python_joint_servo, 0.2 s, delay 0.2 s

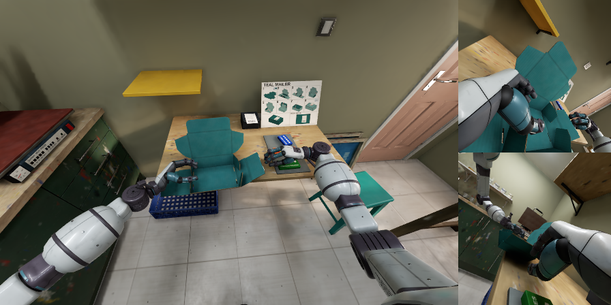R joints 39 31 -8 70 117 -89 -90, 665 -259 864, 7 75 -66, 6 66 75, 21, tips 21 37 153, 30 79 155, 6 79 154. L joints 24 50 -34 107 132 -13 -5, 610 129 901, 8 -98 -18, -100 -8 2, 58, tips 21 -19 153, 29 -97 155, 5 -96 154. Torso joints 516. Base. Head -4 47. Camera 167 -6 1489, 68 -5 -73, -7 -100 0
right.servo_j([0.680, 0.541, -0.138, 1.216, 2.046, -1.548, -1.572])
right.gripper.move(0.021)
right.move_thumb(0.021, 0.037, 0.153)
right.move_index(0.030, 0.079, 0.155)
right.move_middle(0.006, 0.079, 0.154)
left.servo_j([0.418, 0.878, -0.597, 1.859, 2.301, -0.231, -0.083])
left.gripper.move(0.058)
left.move_thumb(0.021, -0.019, 0.153)
left.move_index(0.029, -0.097, 0.155)
left.move_middle(0.005, -0.096, 0.154)
torso.move(0.516)
base.move(0.000, 0.000, 0.000)
head.move(-0.074, 0.818)

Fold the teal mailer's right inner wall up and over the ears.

right.servo_j([0.661, 0.515, -0.124, 1.218, 2.046, -1.513, -1.584])
right.gripper.move(0.022)
right.move_thumb(0.022, 0.037, 0.153)
right.move_middle(0.006, 0.080, 0.154)
left.servo_j([0.397, 0.844, -0.559, 1.834, 2.301, -0.273, -0.123])
left.gripper.move(0.047)
left.move_thumb(0.021, -0.026, 0.153)
left.move_index(0.029, -0.090, 0.155)
left.move_middle(0.005, -0.089, 0.154)
